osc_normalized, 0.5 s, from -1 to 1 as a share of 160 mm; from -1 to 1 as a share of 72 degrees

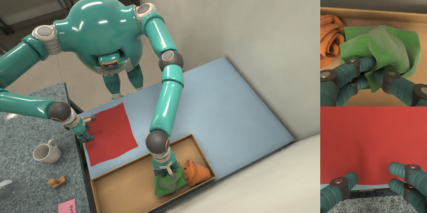R 477 -177 89, 3 0 -100, 99 16 3, 37, tips 0 -28 146, 12 26 146, -12 26 147. L 745 145 116, 30 4 -95, 17 -99 1, 0, tips 0 7 144, 12 -6 147, -12 -8 145. Base. Camera 804 137 833, -44 7 -89, 25 97 -5

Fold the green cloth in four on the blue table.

[0.000, 0.000, 0.000, 0.000, 0.000, 0.000, 0.41, 0.000, 0.000, 0.000, 0.000, 0.000, 0.000, 0.000, 0.000, 0.000, -0.145, -0.021, 0.559, 0.000, 0.036, 0.000, 1.00, 0.000, 0.000, 0.000, 0.000, 0.000, 0.000, 0.000, 0.000, 0.000, 0.000, 0.000, 0.000]
